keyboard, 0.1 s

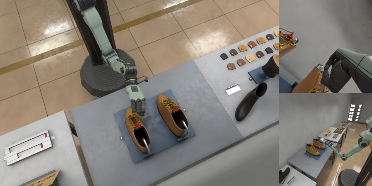R -13 1040 312, 6 57 -82, 25 -81 -54, 0, tips 22 47 129, 25 65 131, 8 54 79, -14 50 71. Camera 1236, -2 92 39, 100 2 0

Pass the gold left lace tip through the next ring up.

> a7 f3 s3
